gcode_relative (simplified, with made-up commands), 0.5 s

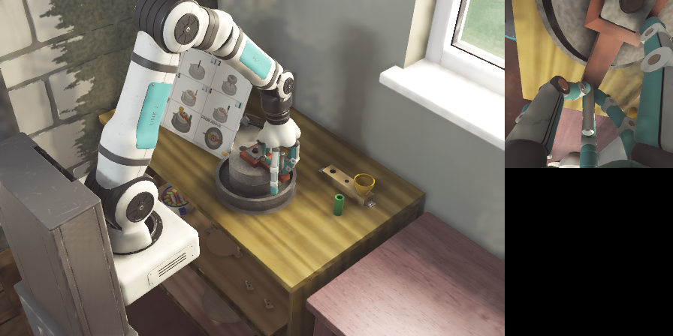R 523 -7 139, 1 -12 -99, 77 -63 8, 4, tips 0 -11 145, 92 -30 144, 6 9 146, -6 7 147, -89 -29 145. Base. Camera -381 -832 1199, 53 54 -66, 72 -70 0

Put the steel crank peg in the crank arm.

G91 G1 X0.5 Y-0.1 Z1.3 A0.0 B0.0 C0.0 S6.0
M100 (thumb) 0.0 -27.6 20.8
M100 (index) 2.4 -0.8 -0.2
M100 (middle) 17.1 24.0 21.1
M100 (ring) -17.5 24.8 22.2
